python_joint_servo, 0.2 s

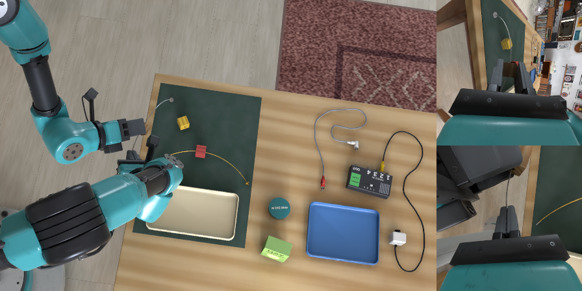R joints -2 57 96 57 39 67, 589 -33 775, 2 79 -61, 92 -26 -30, 0. L joints -11 59 126 -157 71 43, 626 25 819, 89 6 -44, 43 -43 80, 24. Camera 515 -551 2142, 20 32 -93, 92 -39 6
right.servo_j([-0.042, 0.997, 1.682, 1.001, 0.682, 1.163])
right.gripper.move(0.000)
left.servo_j([-0.185, 1.025, 2.202, -2.735, 1.243, 0.748])
left.gripper.move(0.024)

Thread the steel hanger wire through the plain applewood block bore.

right.servo_j([-0.036, 0.995, 1.679, 0.992, 0.687, 1.168])
right.gripper.move(0.003)
left.gripper.move(0.000)
